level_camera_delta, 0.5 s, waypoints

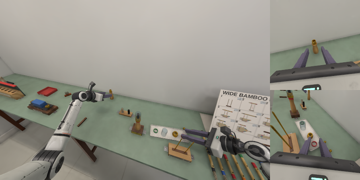R 303 530 275, -54 62 57, 73 -1 69, 37. L -235 488 590, 32 56 76, 92 0 -39, 56. Base. Camera 575, 0 60 80, 100 0 0

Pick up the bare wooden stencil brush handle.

R498524502499500500501 L514554534500500500500 B500500500
